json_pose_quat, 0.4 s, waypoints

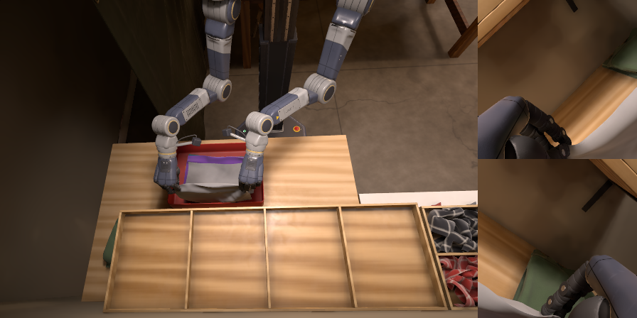R 577 -409 208, 21 -2 -98, 97 -10 21, 0, tips 14 36 124, 24 47 125, 6 48 126, -10 43 56, -22 41 51. L 576 -158 214, 20 -5 -98, -95 24 -21, 0, tips 21 -50 121, 25 -59 127, 5 -35 116, -10 -43 56, -22 -42 51. Base. Camera 884 -131 1134, -41 -5 -91, 1 100 -6
{"right": {"position": [0.577, -0.409, 0.208], "rotation": [0.078, 0.738, 0.666, 0.070], "gripper": 0.000, "thumb": [0.014, 0.036, 0.124], "index": [0.024, 0.047, 0.125], "middle": [0.006, 0.048, 0.126], "ring": [-0.010, 0.043, 0.056], "little": [-0.022, 0.041, 0.051]}, "left": {"position": [0.576, -0.158, 0.214], "rotation": [0.065, -0.612, 0.784, -0.083], "gripper": 0.000, "thumb": [0.021, -0.050, 0.121], "index": [0.025, -0.059, 0.127], "middle": [0.005, -0.035, 0.116], "ring": [-0.010, -0.043, 0.056], "little": [-0.022, -0.042, 0.051]}, "base": [0.000, 0.000, 0.000]}

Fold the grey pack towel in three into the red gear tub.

{"right": {"thumb": [0.021, 0.078, 0.101], "index": [0.016, 0.027, 0.114], "middle": [0.003, 0.026, 0.111], "little": [-0.021, 0.041, 0.051]}, "left": {"thumb": [0.022, -0.079, 0.101], "index": [0.018, -0.029, 0.113], "middle": [0.004, -0.033, 0.114], "ring": [-0.010, -0.043, 0.055], "little": [-0.021, -0.041, 0.051]}}
